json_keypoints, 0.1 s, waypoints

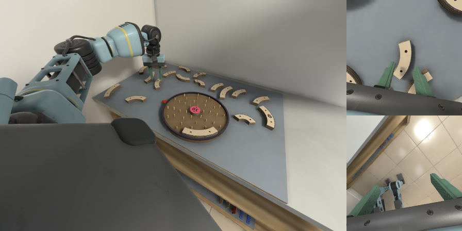R 376 -328 181, 0 0 -100, -17 -99 0, 110. L 514 620 64, 1 0 -100, -76 65 -1, 39. Base. Head 52 47. Camera 205 63 406, 42 54 -73, 79 -62 0
{"right": {"points": [376.1, -327.8, 300.6, 387.2, -263.6, 180.7, 365.4, -391.7, 180.5]}, "left": {"points": [512.4, 620.0, 184.3, 491.1, 639.7, 64.2, 536.1, 600.9, 64.5]}, "base": [0.0, 0.0, 0.000], "head": [0.908, 0.819]}

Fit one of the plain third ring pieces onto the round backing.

{"right": {"points": [376.3, -327.0, 300.8, 387.5, -262.7, 180.9, 365.6, -390.9, 180.7]}, "left": {"points": [510.9, 619.8, 176.4, 489.5, 639.9, 56.3, 534.2, 600.7, 56.5]}, "base": [0.4, 0.0, 0.000], "head": [0.897, 0.816]}
